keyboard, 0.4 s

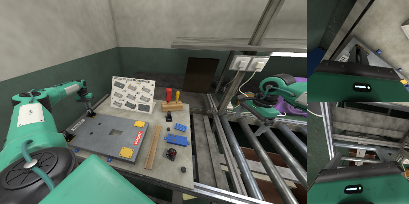R 452 381 339, 1 100 0, -8 0 100, 110. L -547 549 670, 3 99 -10, 96 0 27, 13. Base. Camera 645, 0 59 81, 100 0 0

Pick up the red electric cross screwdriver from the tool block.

L> a2 r50 w7 z48
